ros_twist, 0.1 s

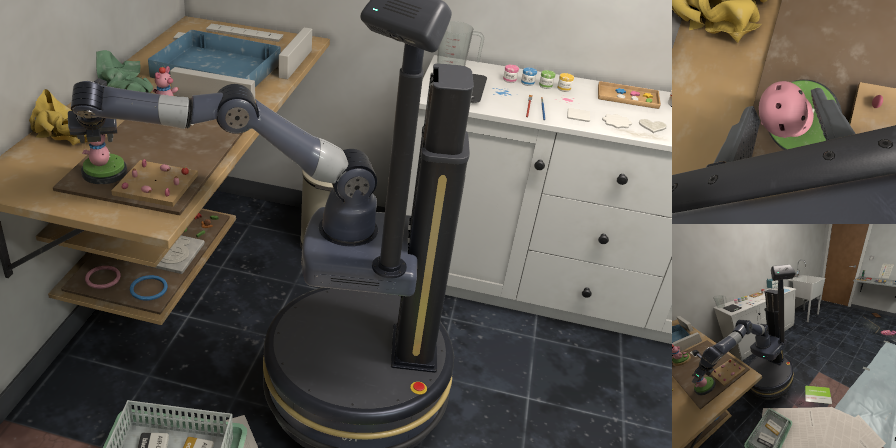R 721 57 119, 23 -58 -78, -94 -34 -3, 57. Base. Camera -21 1722 1095, 6 -82 -57, -99 -10 5

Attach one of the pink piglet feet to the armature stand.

twist: {linear: {x: -0.003, y: -0.005, z: -0.001}, angular: {x: 0.00, y: 0.00, z: 0.00}}
gripper: {position: 0.057}
cmd_vel: {linear: {x: 0.000, y: 0.000}, angular: {z: 0.00}}
